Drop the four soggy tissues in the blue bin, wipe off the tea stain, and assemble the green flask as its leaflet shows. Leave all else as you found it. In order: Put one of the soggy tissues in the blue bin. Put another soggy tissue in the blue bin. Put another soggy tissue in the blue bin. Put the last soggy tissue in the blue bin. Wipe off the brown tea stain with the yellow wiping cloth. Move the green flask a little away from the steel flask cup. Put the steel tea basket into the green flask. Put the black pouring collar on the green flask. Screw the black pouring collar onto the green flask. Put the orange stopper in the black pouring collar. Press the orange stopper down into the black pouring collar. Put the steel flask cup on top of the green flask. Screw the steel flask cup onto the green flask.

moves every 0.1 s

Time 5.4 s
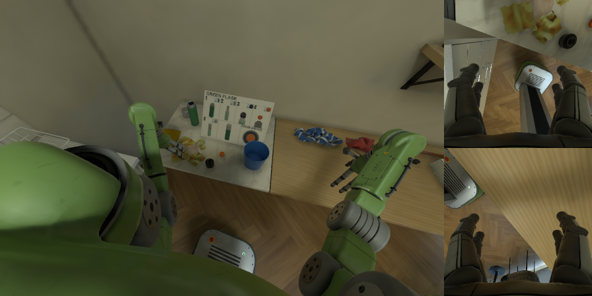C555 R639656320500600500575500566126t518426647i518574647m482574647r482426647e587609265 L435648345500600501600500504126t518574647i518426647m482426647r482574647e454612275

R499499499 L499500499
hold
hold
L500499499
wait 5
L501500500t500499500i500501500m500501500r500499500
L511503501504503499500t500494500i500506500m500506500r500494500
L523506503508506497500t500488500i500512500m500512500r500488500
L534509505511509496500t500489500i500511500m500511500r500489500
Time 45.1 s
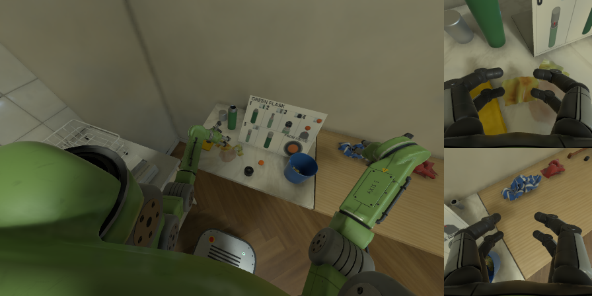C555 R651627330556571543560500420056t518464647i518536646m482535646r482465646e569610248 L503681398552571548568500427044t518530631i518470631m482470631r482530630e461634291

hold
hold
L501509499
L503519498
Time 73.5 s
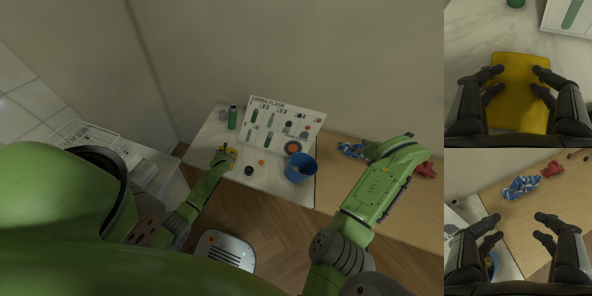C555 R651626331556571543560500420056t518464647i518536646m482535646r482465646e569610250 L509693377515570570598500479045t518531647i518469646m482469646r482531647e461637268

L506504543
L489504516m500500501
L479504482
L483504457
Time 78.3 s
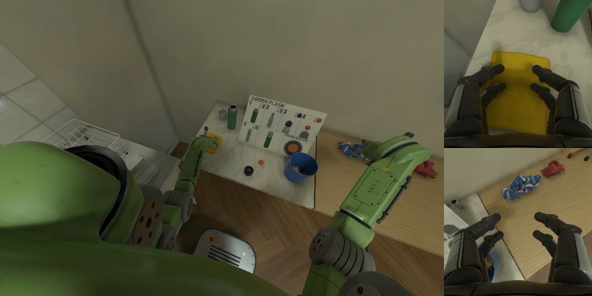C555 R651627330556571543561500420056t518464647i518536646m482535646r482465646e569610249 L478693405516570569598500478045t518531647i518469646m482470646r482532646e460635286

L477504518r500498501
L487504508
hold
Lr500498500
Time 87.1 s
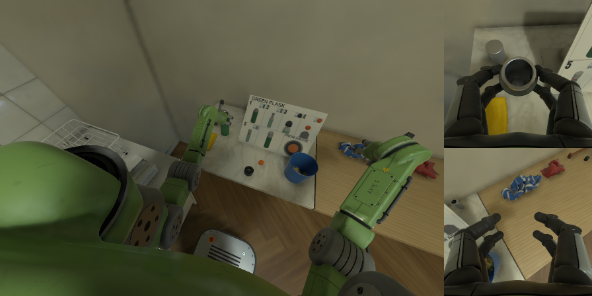C555 R651627330556571543560500420056t518464647i518536646m482535646r482465646e568610248 L505663420533571563589500454049t519533647i518468646m482468646r482533646e467621305

L499499498t500501499i500499500m500499500r500501500
Lt500501499i500499500m500499500r500501500
Lt500502500i500498500m500498500r500502500
Lt500508500i500491500m500491500r500508500
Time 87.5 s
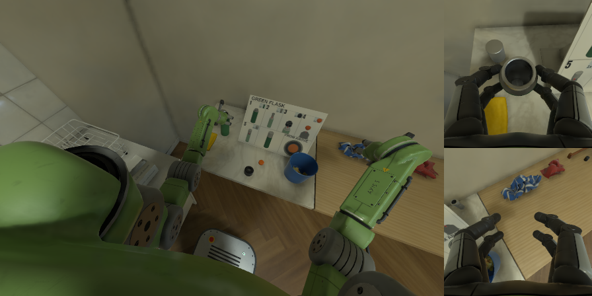C555 R651627330556571543560500420056t518464647i518536646m482535646r482465646e568610248 L505663420533571563589500454054t519535646i518466646m482466646r482535646e467621305

Lt500513500i500485500m500486500r500513500
Lt500512500r500512500
Li500493500m500493500
hold
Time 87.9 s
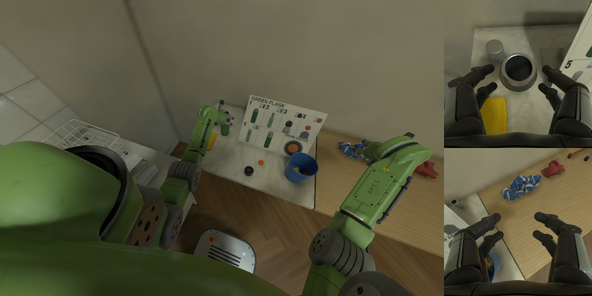C555 R651627330556571543560500420056t518464647i518536646m482535646r482465646e569610248 L505663420533571563589500454081t519548646i518452647m482453646r482548647e467621305

hold
hold
hold
R502505491500504500500 L499488499
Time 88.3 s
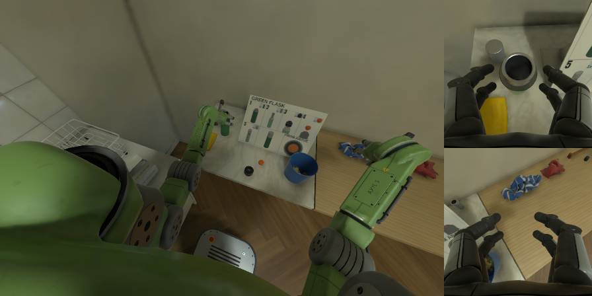C555 R651627330556571543560500420056t518464647i518536646m482535646r482465646e569610248 L505663420533571563589500454082t519549646i518451647m482452646r482549647e467621305

R506512483500508500500 L499477499
R508517476500511500500 L499469499
R509519473500513500500 L499467498t499496500i500503500m500503500r500497500
R510521471500514500500 L496465498t499490500i500508500m500509500r500491500
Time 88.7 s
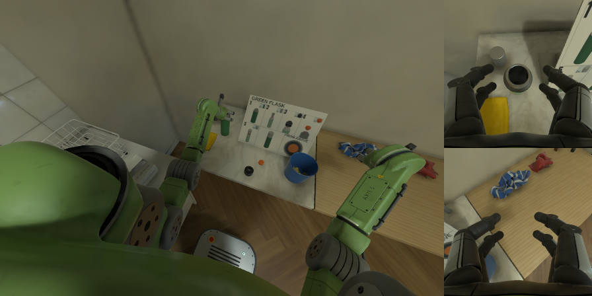C555 R654633321561571534548500413056t518464647i518536646m482536646r482464646e566613245 L504652420533570563589500454081t519548646i518452647m482452646r482548647e467618306

R511521471500515499500 L491465496500499500500t500487500i500512500m500513500r500488500
R510521471500515499500 L479465492500497500500t500490500i500511500r500489500
R510520471500514500500 L467465487500495500500t500492500i500513499m500513499r500487499
R510520471500514500500 L460466484500494500500t500499500i500501500m500501500r500499500
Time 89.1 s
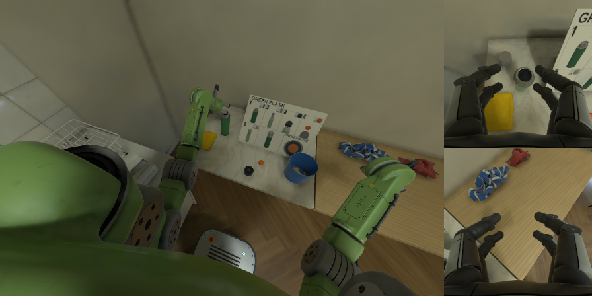C555 R659642309567571521530501404056t518464647i518536646m482536646r482464646e564617241 L496637417530570564591500458053t518535646i518465646m482466646r482534646e465614303

R510521471500514500500 L458465483499492500500t500494499i500509499m500508499r500492499
R510521472499514500500 L458466483499490500500t500501500i500498500m500497500r500502500
R511521472499514500500 L459466484499489501500
R511521472500515500500 L460468485500488501500t500503501m500496501r500504501
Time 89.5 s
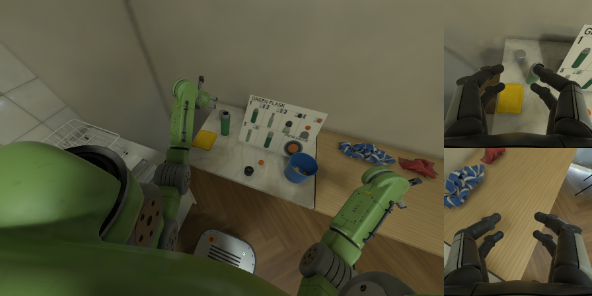C555 R663651297570571507510500400056t518464647i518536646m482536646r482464646e564620240 L479623411522570568595500470050t518534646i518467646m482467646r482533646e461611299

R511521472500515499500 L463470486500488500500
R510521472500514500500 L471477488499490500500
R510520473500513500500 L479484491499493500500
R509516476500512500500 L488492495
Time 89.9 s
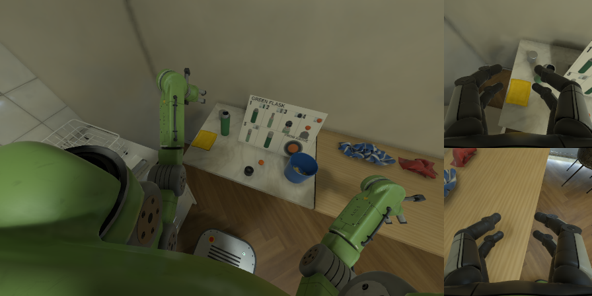C555 R668660285570571493490501401056t518464647i518536646m482536646r482464646e566622240 L467613406512571570599499483053t518535647i518466646m482465647r482535647e458608296

R506512482499509500500 L496497498
R503506490 L500499499500499501500
Le500512510
Le500512510
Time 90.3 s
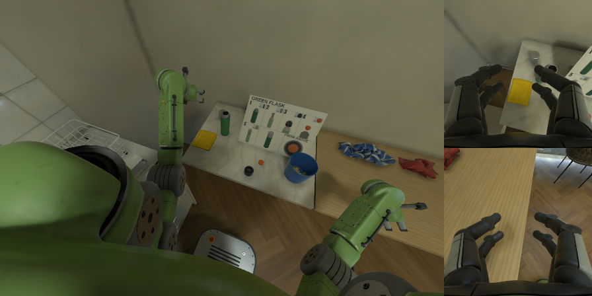C555 R670664280569571487482500402056t518464647i518536646m482536646r482464646e566623240 L466613406510571570599500485053t518535647i518466646m482465647r482535647e458609296

hold
hold
L499500499
hold
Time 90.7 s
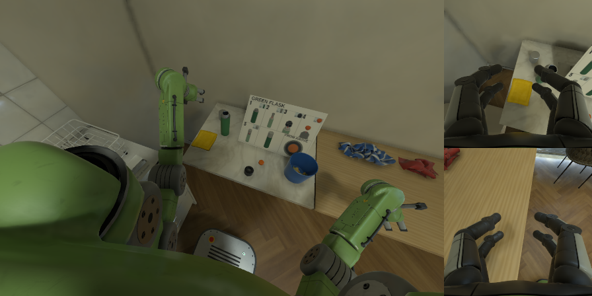C555 R670663281569571487482500402056t518464647i518536646m482536646r482464646e566623240 L466613406511571570599500485053t518535647i518466646m482465647r482535647e458610297

L499500499
R499499499
hold
hold
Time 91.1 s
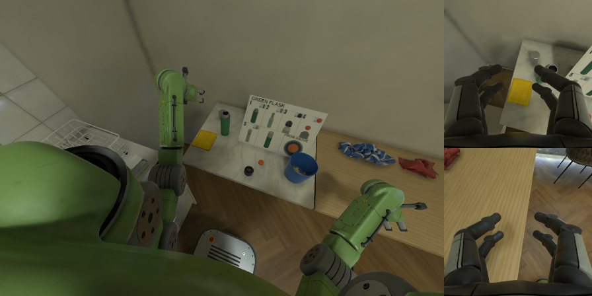C555 R670663280569571487482500402056t518464647i518536646m482536646r482464646e566623240 L466613406510571570599500485053t518535647i518466646m482465647r482535647e458610297

hold
B501499500
L500500499 B503495500
L500500499 B506489500
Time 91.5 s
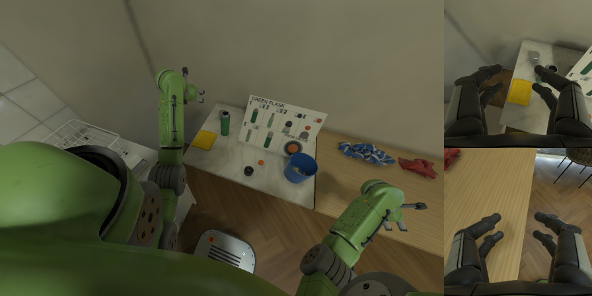C555 R670663281569571487482500402056t518464647i518536646m482536646r482464646e567623240 L466613406511571570599500485053t518535647i518466646m482465647r482535647e459610297

B509482500
B512477501
B515471501
B518465500
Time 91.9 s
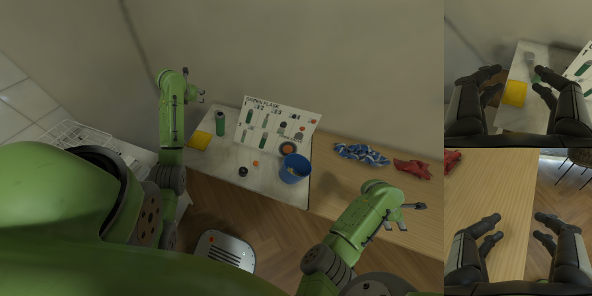C555 R670663281569571487482500402056t518464647i518536646m482536646r482464646e567623240 L466613406511571570599500485053t518535647i518466646m482465647r482535647e459610297

B521460500
B524456500
B526451501
B528446501
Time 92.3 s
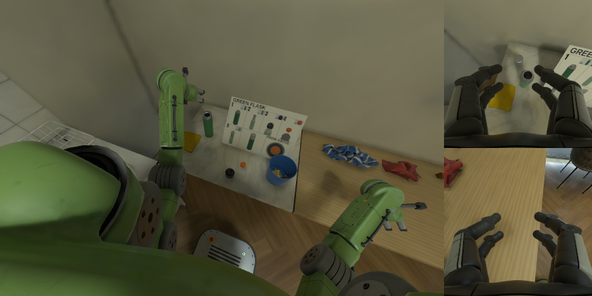C555 R670663281569571487482500402056t518464647i518536646m482536646r482464646e567623240 L466613406511571570599500485053t518535647i518466646m482465647r482535647e459610297

B530443501
B531440500
B532438500
B534436501
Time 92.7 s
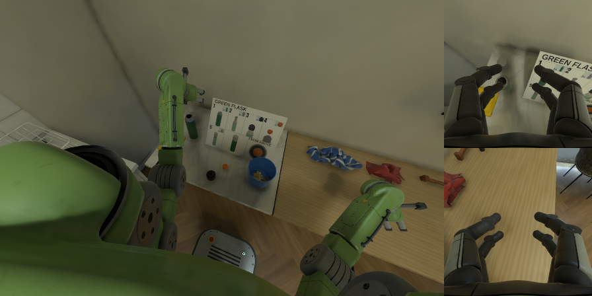C555 R670663281569571487482500402056t518464647i518536646m482536646r482464646e566623240 L466613406511571570599500485053t518535647i518466646m482465647r482535647e458610297

B536434501
B536432501
B535432500
B536431501
